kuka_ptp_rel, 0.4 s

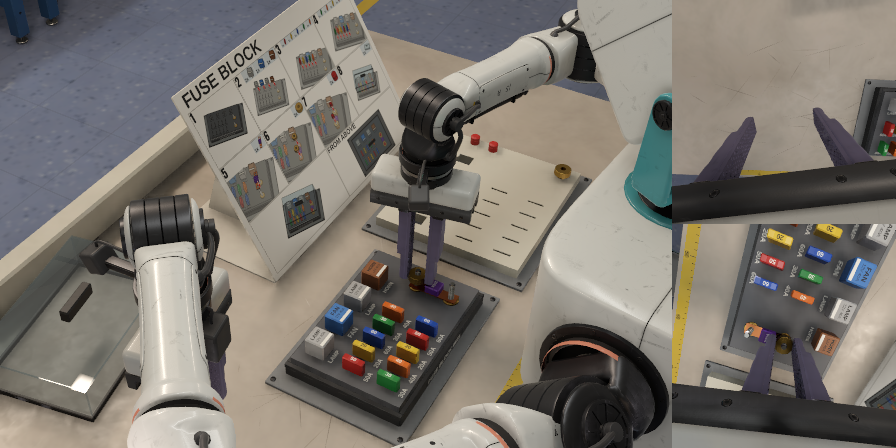R joints 84 28 -83 112 -94 96 -26, 389 -77 47, 0 0 -100, 95 32 0, 23. L joints 135 67 -124 113 -72 91 60, 391 334 146, 0 -1 -100, 32 -95 0, 80. Torso joints 301. Base. Camera -100 726 953, 46 -59 -66, -79 -62 0

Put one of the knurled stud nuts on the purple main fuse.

R: PTP_REL {A1 -0.66, A2 -0.32, A3 0.68, A4 -0.20, A5 -0.47, A6 0.83, A7 47.72}
R: GRIP(0.0)
